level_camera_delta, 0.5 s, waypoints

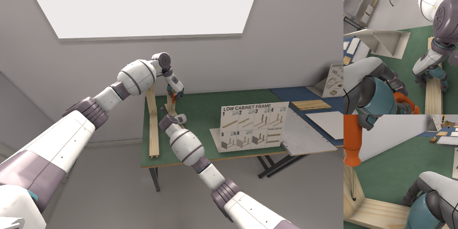R 39 719 628, -19 84 51, 94 0 34, 34, tips 22 20 153, 22 94 155, 9 55 79. L 17 517 681, -6 94 34, -87 -22 45, 9, tips 29 -44 152, 35 -79 156, 8 -68 152. Base. Head 2 46. Camera 1539, 0 72 70, 100 0 0

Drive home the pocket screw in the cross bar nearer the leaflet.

R500501501500500500485t502529494i504471493m500499501 L504508503488590531491t494474490i495522492m500507496 B500500500
